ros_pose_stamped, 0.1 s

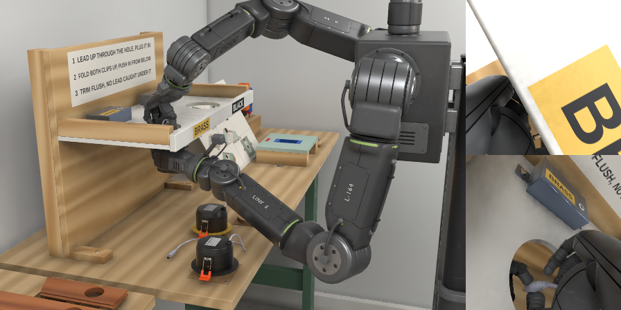R 559 72 276, -4 -11 -99, 94 -34 0, 12, tips 14 22 90, 14 58 92, 6 37 62, -9 34 56, -18 33 50. L 566 71 265, 61 -73 31, -77 -64 0, 1, tips 15 -28 91, 16 -47 92, 5 -38 55, -8 -35 49, -18 -35 44. Base. Camera 1 1207 588, 31 -91 -28, -95 -32 -1
right_pose: {position: {x: 0.5591, y: 0.0723, z: 0.2761}, orientation: {x: 0.817, y: 0.573, z: -0.051, w: 0.034}}
right_gripper: {position: 0.0123}
right_thumb: {thumb_x: 0.0141, thumb_y: 0.0224, thumb_z: 0.0902}
right_index: {index_x: 0.0141, index_y: 0.0578, index_z: 0.0915}
right_middle: {middle_x: 0.0056, middle_y: 0.0368, middle_z: 0.0622}
right_ring: {ring_x: -0.0086, ring_y: 0.0337, ring_z: 0.0555}
right_little: {little_x: -0.0182, little_y: 0.0331, little_z: 0.0504}
left_pose: {position: {x: 0.5658, y: 0.0709, z: 0.2650}, orientation: {x: 0.534, y: -0.248, z: 0.732, w: 0.342}}
left_gripper: {position: 0.0014}
left_thumb: {thumb_x: 0.0153, thumb_y: -0.0281, thumb_z: 0.0906}
left_index: {index_x: 0.0160, index_y: -0.0465, index_z: 0.0920}
left_middle: {middle_x: 0.0052, middle_y: -0.0376, middle_z: 0.0549}
left_ring: {ring_x: -0.0082, ring_y: -0.0350, ring_z: 0.0493}
left_little: {little_x: -0.0185, little_y: -0.0347, little_z: 0.0439}
base: {forward: 0.0000, left: 0.0000, turn_left: 0.000}

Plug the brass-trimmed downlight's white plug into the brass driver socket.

right_pose: {position: {x: 0.5580, y: 0.0726, z: 0.2704}, orientation: {x: 0.817, y: 0.574, z: -0.051, w: 0.034}}
right_gripper: {position: 0.0135}
right_thumb: {thumb_x: 0.0140, thumb_y: 0.0211, thumb_z: 0.0905}
right_index: {index_x: 0.0140, index_y: 0.0572, index_z: 0.0914}
right_middle: {middle_x: 0.0046, middle_y: 0.0367, middle_z: 0.0622}
right_ring: {ring_x: -0.0087, ring_y: 0.0338, ring_z: 0.0548}
right_little: {little_x: -0.0176, little_y: 0.0332, little_z: 0.0496}
left_pose: {position: {x: 0.5654, y: 0.0711, z: 0.2654}, orientation: {x: 0.534, y: -0.248, z: 0.733, w: 0.342}}
left_gripper: {position: 0.0000}
left_thumb: {thumb_x: 0.0164, thumb_y: -0.0321, thumb_z: 0.0892}
left_index: {index_x: 0.0163, index_y: -0.0423, index_z: 0.0898}
left_middle: {middle_x: 0.0052, middle_y: -0.0376, middle_z: 0.0545}
left_ring: {ring_x: -0.0083, ring_y: -0.0350, ring_z: 0.0494}
left_little: {little_x: -0.0177, little_y: -0.0339, little_z: 0.0435}
base: {forward: 0.0001, left: 0.0000, turn_left: 0.000}
